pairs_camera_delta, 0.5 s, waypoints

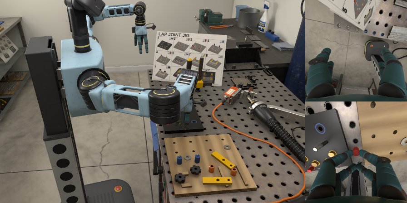R 123 94 1175, -8 85 53, -8 52 -85, 10, tips 18 -13 130, 19 13 130, -19 6 128, -19 -5 128. L -68 -320 1597, 1 85 53, 27 50 -82, 112, tips 19 66 131, 19 -66 131, -19 -66 131, -19 66 131. Base. Camera 777, -1 -85 -53

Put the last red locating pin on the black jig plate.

R: position x=-71 y=-30 z=+62 rotation rx=+0.2 ry=-20.9 rz=-12.6 grip=-10 thumb thumb_x=+0 thumb_y=+11 thumb_z=-4 index index_x=+0 index_y=-18 index_z=-8 middle middle_x=+0 middle_y=-10 middle_z=-5 ring ring_x=+0 ring_y=+10 ring_z=-5 | L: position x=+0 y=+0 z=+1 rotation rx=+0.0 ry=+0.0 rz=-0.1 | base forward=+0 left=+0 turn_left=+0.0
